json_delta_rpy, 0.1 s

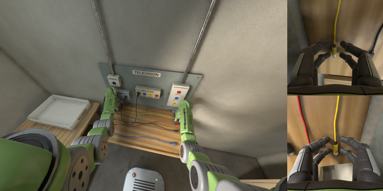R 594 -217 17, 14 2 -99, 99 -2 14, 24, tips 18 -20 146, 18 20 146, -18 21 147, -18 -20 146. L 605 341 29, 8 -4 -100, -100 2 -8, 24, tips 19 20 146, 18 -20 146, -18 -20 147, -18 20 147. Base. Head 9 48. Camera 113 13 824, 66 11 -75, 16 -99 0

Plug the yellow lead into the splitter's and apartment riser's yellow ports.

{"right": {"position": {"x": -1.0, "y": 0.2, "z": -0.5}, "rotation": {"roll": 0.1, "pitch": 0.3, "yaw": 0.0}}, "left": {"position": {"x": 0.0, "y": -0.1, "z": -4.4}}}
